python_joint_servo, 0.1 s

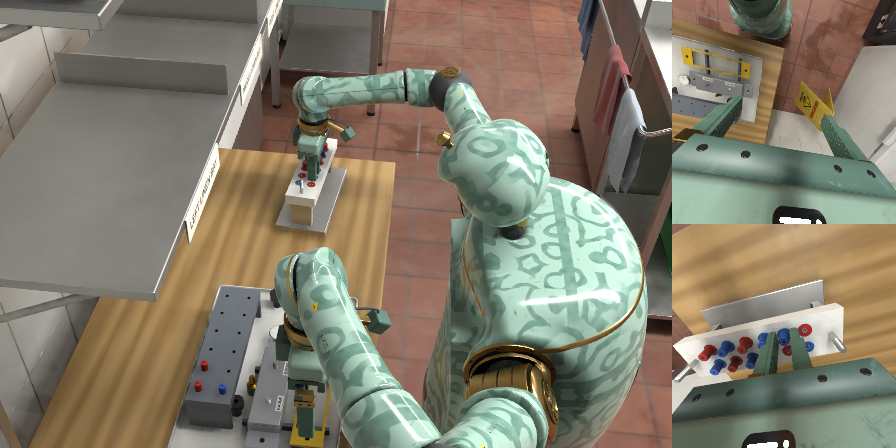R joints 95 81 -97 86 121 -99 41, 426 -550 123, 1 0 -100, 11 99 0, 18. L joints 157 53 -120 126 164 -108 98, 323 230 352, 0 1 -100, 0 100 1, 110. Torso joints 353. Base. Camera 233 870 1221, 7 -75 -66, -99 -11 2
right.servo_j([1.663, 1.411, -1.686, 1.495, 2.106, -1.725, 0.721])
right.gripper.move(0.018)
left.servo_j([2.746, 0.928, -2.098, 2.205, 2.866, -1.890, 1.709])
left.gripper.move(0.110)
torso.move(0.353)
base.move(0.000, 0.000, 0.000)

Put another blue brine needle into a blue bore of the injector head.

right.servo_j([1.663, 1.410, -1.686, 1.494, 2.106, -1.725, 0.724])
right.gripper.move(0.027)
